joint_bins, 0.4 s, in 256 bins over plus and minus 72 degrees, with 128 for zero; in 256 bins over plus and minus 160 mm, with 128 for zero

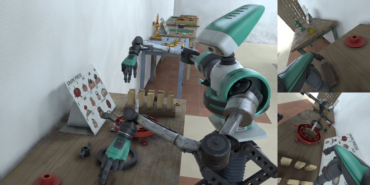R joints 85 85 -62 92 120 -82 -55, 464 -401 212, 0 0 -100, 44 90 0, 95, tips 15 -9 124, 24 101 126, 6 103 125, -10 40 66, -22 39 59. L joints 57 48 -50 100 25 -99 105, 581 309 52, 19 -8 -98, -38 -93 0, 96, tips 15 11 123, 24 -105 125, 7 -105 125, -10 -41 66, -21 -39 60. Torso joints 214. Base. Camera 565 1303 697, -8 -94 -32, -100 7 4

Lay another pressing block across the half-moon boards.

128 128 128 128 128 128 128 255 128 128 128 128 128 128 128 128 128 128 128 128 128 128 128 125 127 127 126 125 132 130 255 128 128 128 128 128 128 128 128 128 128 128 128 128 128 128 128 128 128 128
